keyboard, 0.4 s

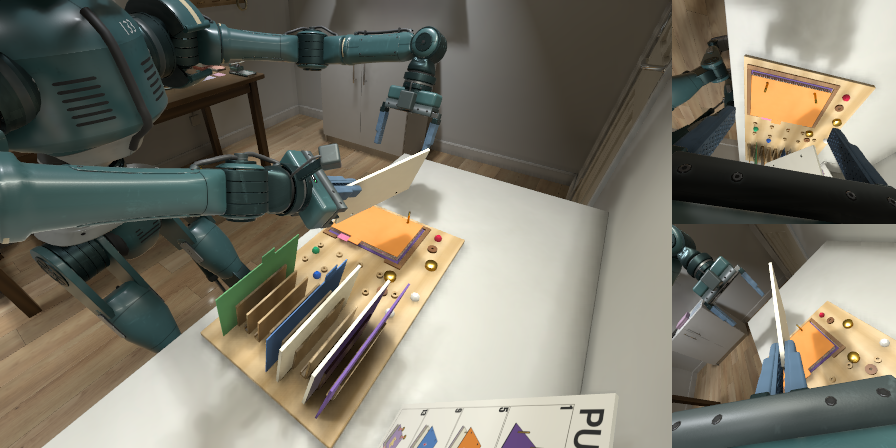R 18 289 449, 65 41 64, 49 42 -76, 4. L 144 330 692, -24 92 -30, 79 1 -61, 110. Base. Camera 522, -2 63 77, 100 2 0

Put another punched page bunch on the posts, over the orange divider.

R> a4 f10 w25 i6 e11 j1 x4
